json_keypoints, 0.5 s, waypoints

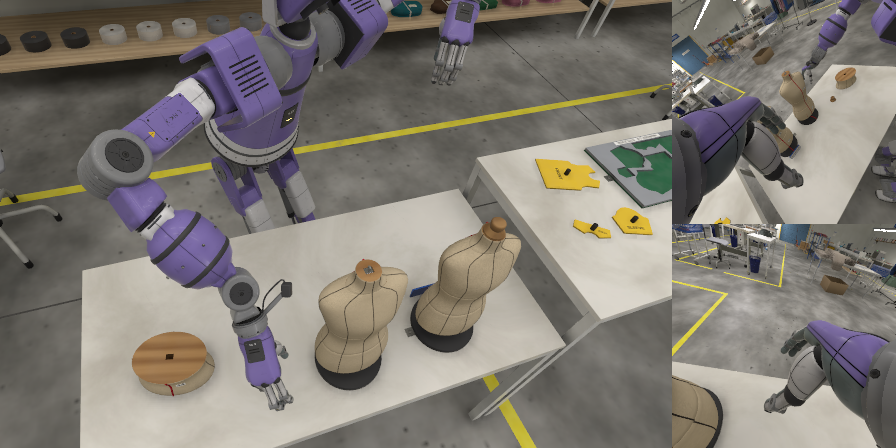R 484 -467 909, 23 23 -95, 72 -69 0, 78, tips 15 -1 124, 23 90 125, 7 94 125, -10 40 66. L 342 174 1268, -8 -5 -100, -53 85 0, 77, tips 15 -1 125, 21 -93 126, 4 -93 126, -12 -93 122. Base. Camera 715 -674 1788, -36 51 -78, 76 65 7
{"right": {"points": [457.3, -494.9, 1022.7, 449.0, -433.2, 909.1, 519.7, -501.0, 909.3], "thumb": [15.2, -0.9, 124.2], "index": [23.3, 89.8, 125.3], "middle": [6.6, 94.2, 125.2], "ring": [-10.1, 39.8, 66.0]}, "left": {"points": [351.6, 179.4, 1387.0, 316.1, 214.9, 1267.7, 367.4, 132.4, 1267.4], "thumb": [15.1, -0.9, 124.6], "index": [20.9, -93.1, 125.7], "middle": [4.0, -93.0, 125.7], "ring": [-12.3, -92.9, 121.8]}, "base": [0.0, 0.0, 0.000]}

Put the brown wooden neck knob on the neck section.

{"right": {"points": [382.9, -457.8, 1007.2, 370.8, -416.2, 889.2, 425.2, -467.2, 889.2], "thumb": [15.3, 17.6, 124.2], "index": [23.3, 80.2, 125.2], "middle": [6.5, 81.8, 125.2], "ring": [-10.1, 40.8, 65.0]}, "left": {"points": [351.3, 179.2, 1387.1, 315.9, 214.9, 1267.7, 367.4, 132.1, 1267.5], "thumb": [15.1, -1.1, 124.6], "index": [20.9, -93.2, 125.7], "middle": [4.0, -93.2, 125.7], "ring": [-12.3, -93.1, 121.8]}, "base": [0.0, -0.1, 0.000]}
